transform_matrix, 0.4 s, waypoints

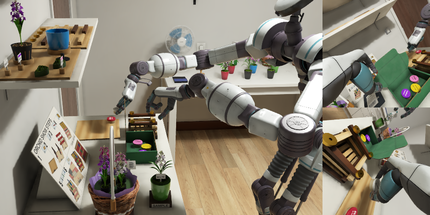R 831 -401 127, 55 -15 -82, 25 97 -1, 26, tips 22 24 153, 22 88 155, 9 54 83. L 738 -1 266, 37 -22 -90, -78 45 -43, 23, tips 22 -28 154, 22 -88 154, 9 -54 93. Base. Camera 1151 1483 936, -26 -88 -39, -96 28 1
right matrix: -0.793 0.253 0.554 0.831 0.201 0.967 -0.154 -0.401 -0.575 -0.010 -0.818 0.127; gripper: 0.026; thumb: 0.022 0.024 0.153; index: 0.022 0.088 0.155; middle: 0.009 0.054 0.083
left matrix: -0.502 -0.782 0.370 0.738 -0.865 0.454 -0.215 -0.001 0.000 -0.428 -0.904 0.266; gripper: 0.023; thumb: 0.022 -0.028 0.154; index: 0.022 -0.088 0.154; middle: 0.009 -0.054 0.093
base: 0.000 0.000 0.000

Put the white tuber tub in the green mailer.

right matrix: -0.807 0.196 0.557 0.769 0.161 0.981 -0.111 -0.302 -0.567 0.000 -0.823 0.153; gripper: 0.012; thumb: 0.022 0.035 0.152; index: 0.023 0.080 0.153; middle: 0.009 0.056 0.079
left matrix: -0.502 -0.782 0.370 0.738 -0.865 0.454 -0.214 -0.001 -0.001 -0.427 -0.904 0.266
